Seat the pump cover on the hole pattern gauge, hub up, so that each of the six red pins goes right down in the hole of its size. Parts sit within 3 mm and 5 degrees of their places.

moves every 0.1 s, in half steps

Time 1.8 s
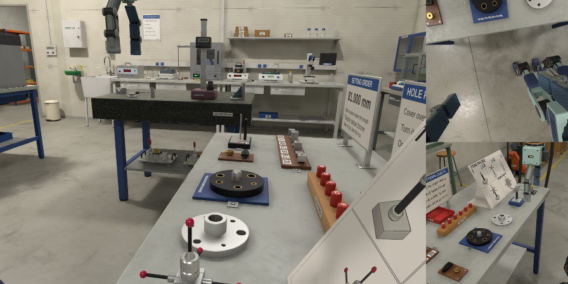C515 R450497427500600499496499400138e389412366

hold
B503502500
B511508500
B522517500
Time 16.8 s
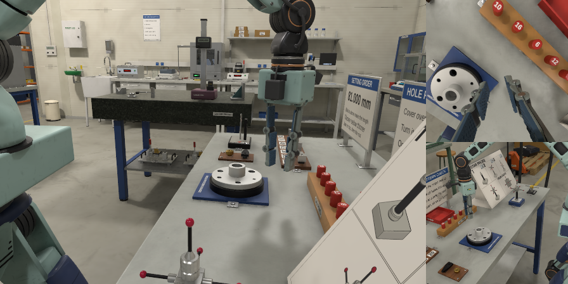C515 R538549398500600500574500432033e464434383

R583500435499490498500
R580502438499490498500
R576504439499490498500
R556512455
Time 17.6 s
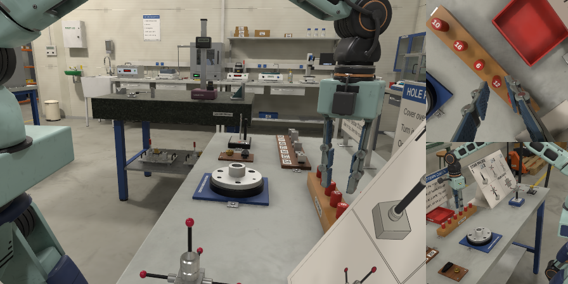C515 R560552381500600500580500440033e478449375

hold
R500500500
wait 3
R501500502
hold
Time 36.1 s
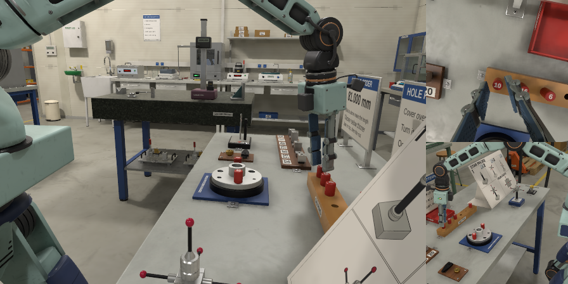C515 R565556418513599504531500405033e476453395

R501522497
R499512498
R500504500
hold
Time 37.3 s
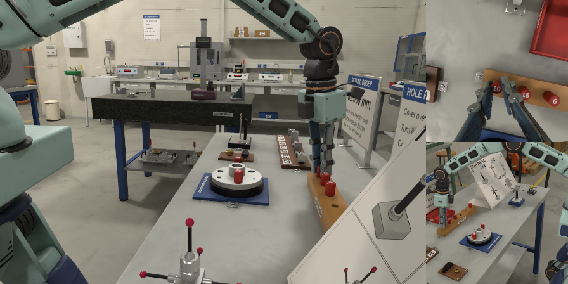C515 R565559417513599504531500405018e477454395

R500470500
R496444499
R478428499
R458430496
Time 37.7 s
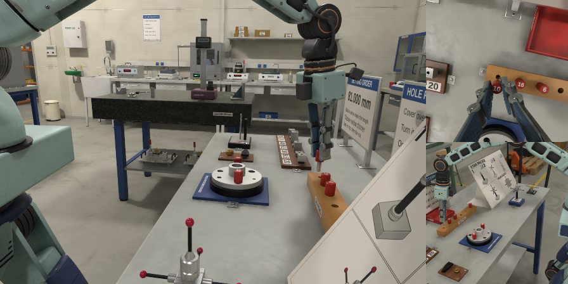C515 R562547417514599505531500405018e474448394

R430450493
R406476492
R393492491
R389496492
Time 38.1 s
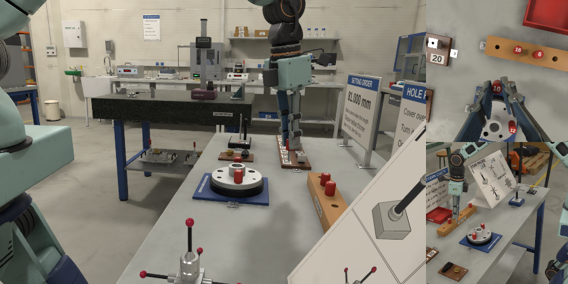C515 R541542415515599505530500405018e459432392

R389500490
R391500491
R390500490
R393502491499500503500
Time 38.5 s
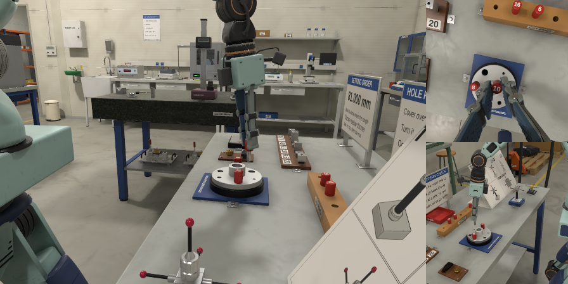C515 R518542413515599505530500405018e443420388

R402516492
R417530493
R452538496
R487538498
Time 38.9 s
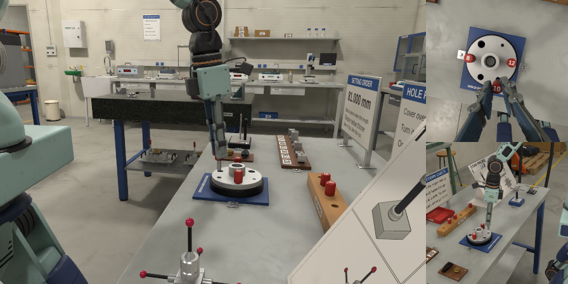C515 R503548412514599504531500405018e435416387

R501524502
R502508499
R500498500
hold
hold
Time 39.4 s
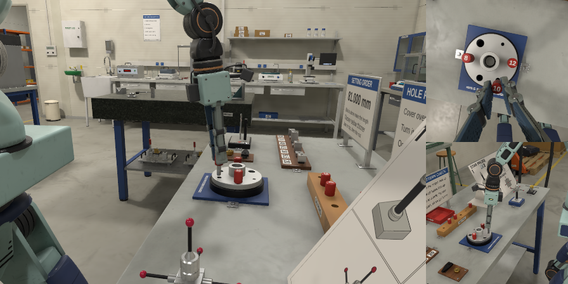C515 R503550412514599504530500405018e437417387

hold
R502502499
R503506501
R503508501
R500510500
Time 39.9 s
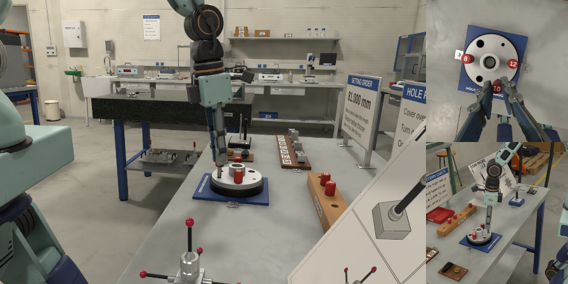C515 R504551412514599504530500405018e438417388

R500512500
R500512500
R500510500
R500510500e504504511
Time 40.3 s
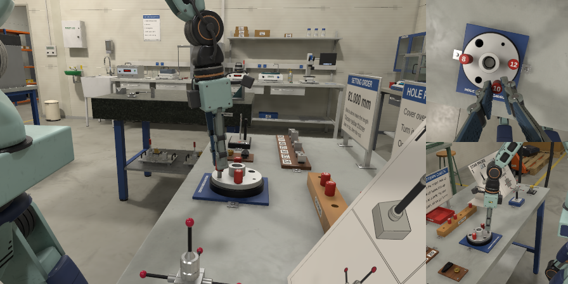C515 R504554412513599504530500405018e440418389

R500510500
R498512501
R500512500
R500512500
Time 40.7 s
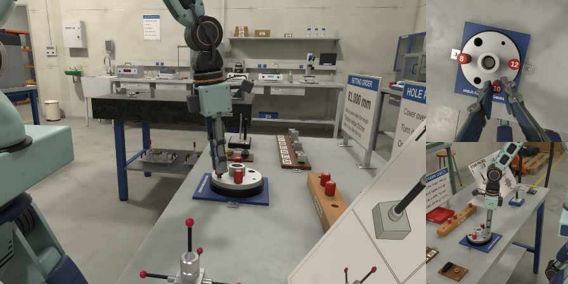C515 R504556412514599504531500405018e441419391

R500510500
R500510500
R500512500
hold
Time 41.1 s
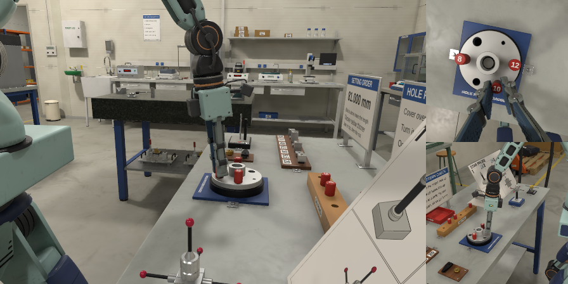C515 R504558412514599504530500405018e442420391

hold
R500500500
hold
hold
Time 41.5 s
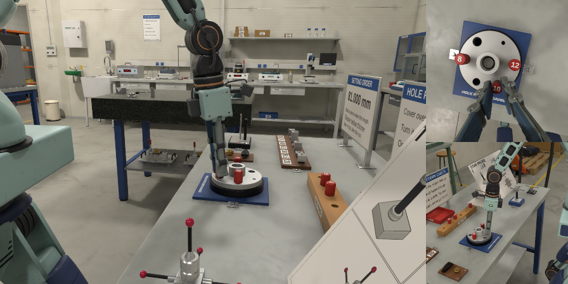C515 R504558412514599504530500405018e442420391

hold
R500502500500500500510
R500502500500500500508
hold
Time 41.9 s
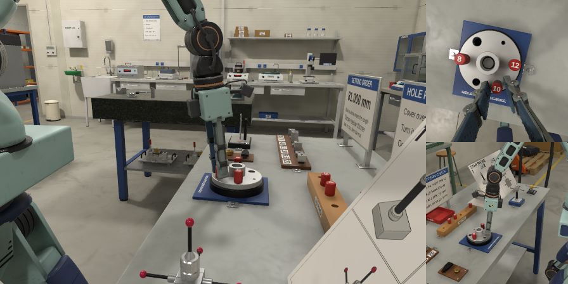C515 R504558412514599504530500405026e442420391

hold
R500494500
R502472499
R510452499498502501500
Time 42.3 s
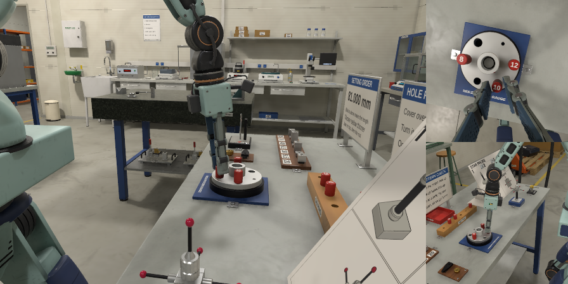C515 R504554412514599504530500405026e441419390

R545452495499506503500
R581468491498510507507
R604486487499512509500
R610496487498514507500
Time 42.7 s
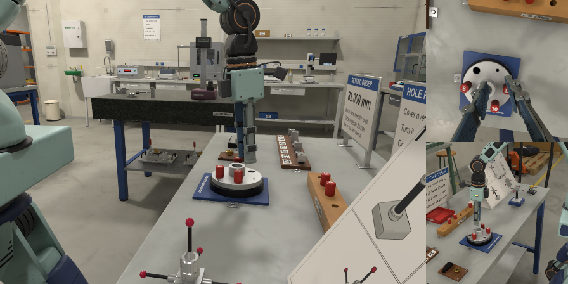C515 R522548410509600502523500403033e447422390

R610500487498514505500
R610500487499514504500
R608500488500514506500
R607500486500514506500
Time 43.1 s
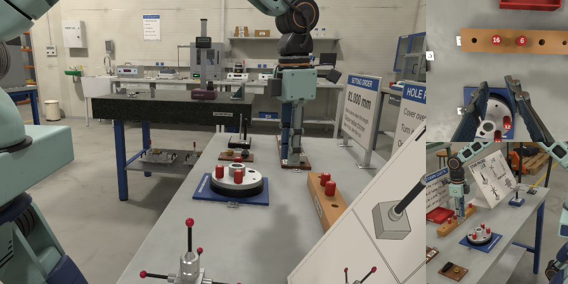C515 R545548407503600500512500401033e464436393

R606504488499512504500
R596506490501512502500
R565516492500508500500
R535520496500504500500
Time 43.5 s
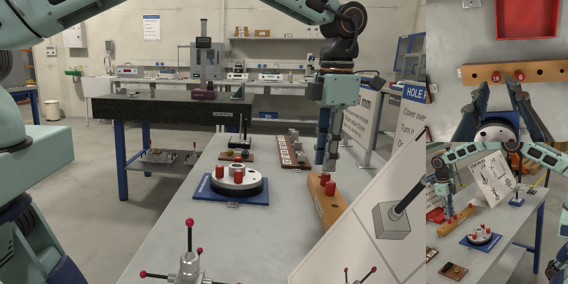C515 R562551405499600499505500400033e479455392

R515514501
hold
hold
R500498500
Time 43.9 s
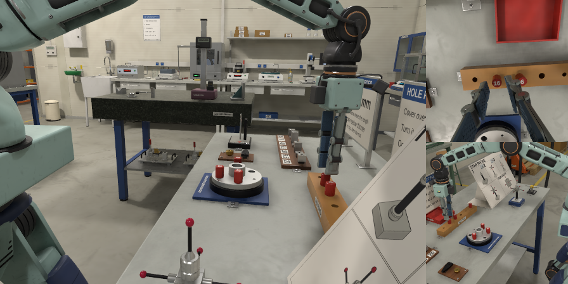C515 R563552405499600500505500400033e480458392

hold
R500502500
R500512500
R500522500
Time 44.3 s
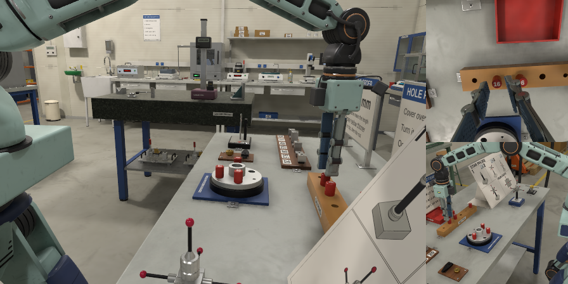C515 R564554405500600500505500400033e480458392

R498530501
R498530501
R500522500
R500510500
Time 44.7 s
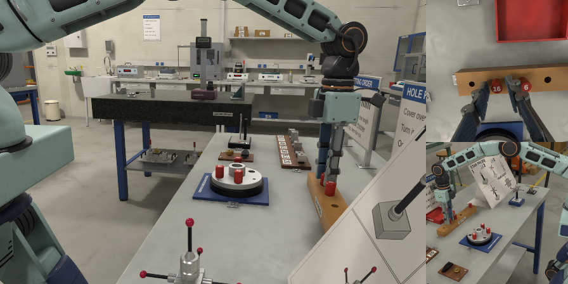C515 R563559405499600500505500400033e481460392

hold
hold
R502500499499500498467
hold
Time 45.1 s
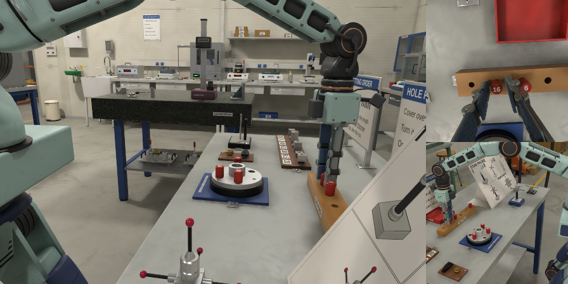C515 R563559405500600499505499400028e481460392

hold
hold
hold
hold
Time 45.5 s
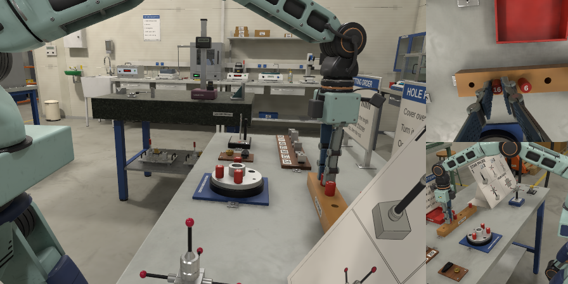C515 R563559405500600499505499400019e481460392

hold
R498484501
R498460501
R493438505
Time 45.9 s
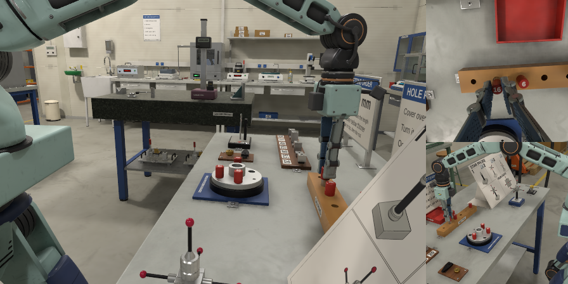C515 R563554405501600499505499400019e480458392

R482428508
R456438520501500502500
R432460530
R416484538
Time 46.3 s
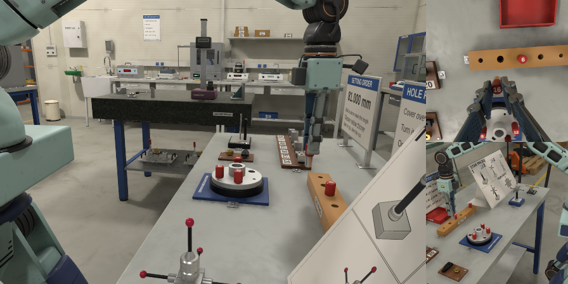C515 R552543410501600500505500400019e472445393

R411494542
R409498542
R409500542e441452519
R418512537e452466519
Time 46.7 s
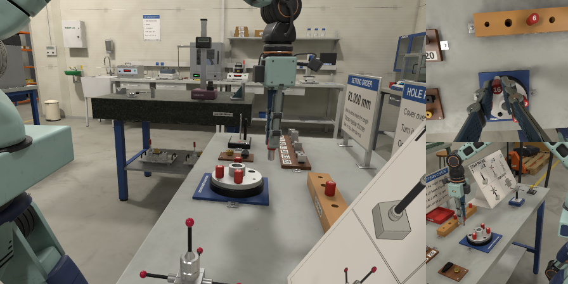C515 R532543419501600500505500400019e458433397

R430528531
R456538520
R482536508
R496526501
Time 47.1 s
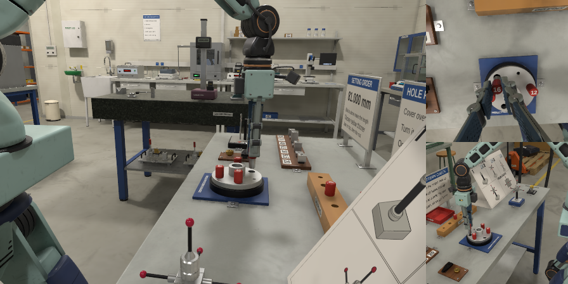C515 R524550423500600500505500400019e455431400

hold
hold
hold
R500500500
R500502500
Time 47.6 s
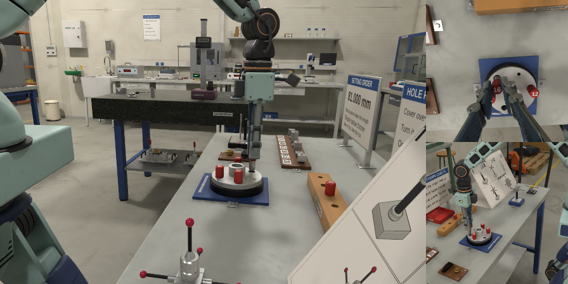C515 R525551423500600500505500400019e455431400

R500506500
R500510500
R500510500
R500510500
